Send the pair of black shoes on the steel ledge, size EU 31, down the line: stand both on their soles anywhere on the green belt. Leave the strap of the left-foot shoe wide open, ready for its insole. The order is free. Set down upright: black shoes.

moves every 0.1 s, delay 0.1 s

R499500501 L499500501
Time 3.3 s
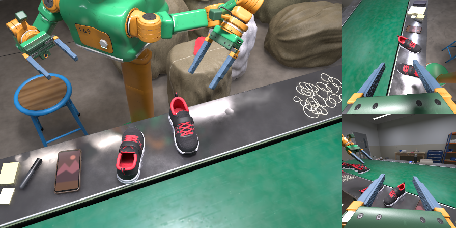C552 R424632398572506431431512429080e367669466 L520637390450573454444512582080e536627453

R499498501 L499497501
R499491501e500491500 L499491501e500491500
R499483501e501483501 L499483501e500483500
R499476501e500477499 L499476501e500477499
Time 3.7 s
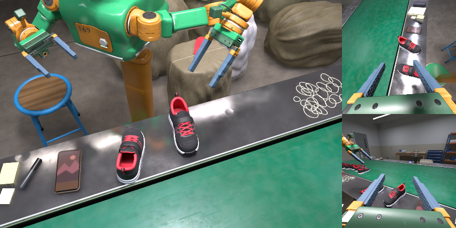C552 R424628398572507431431512429080e367665466 L520633390450573454443512582080e536623453

R500473501e498475495 L500472501e500475498
R500475501e499477497 L499475501e500476499
R499478501e500478500 L499478501e500478500
R499479501e500479501 L499479501e500479500
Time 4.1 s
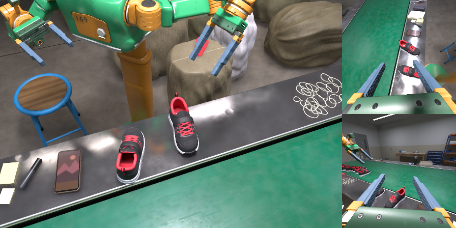C552 R424617398572507431431512429080e366655465 L520622390450573454443512582080e536612453

R499481501e501481502 L499481501e500481501
R499488501e503486506 L499488501e499486502
hold
hold
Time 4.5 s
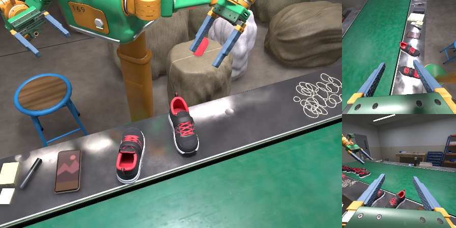C552 R424611398572506431431512429080e367649466 L520617390450573454444512582080e536607453

hold
hold
hold
hold
Le498493505
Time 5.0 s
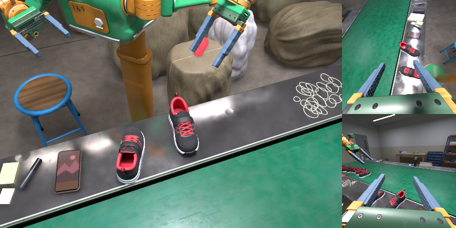C552 R424612398572507431431512429080e367649466 L520617390450573454443512582080e536607453

Le497487508
L498502499501500500500
L494509495502501502500e500498500
L489518490504502504500
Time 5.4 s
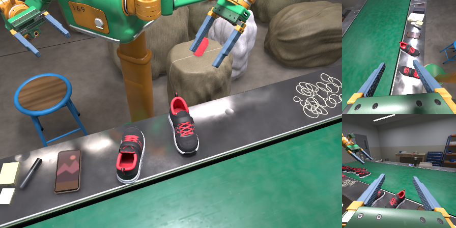C552 R424612398572507431431512429080e367649466 L519618389449574455444511582080e535603455

L484528484507502506500
L479535480508501507500
L477538478506499508500
L475539478504497508500
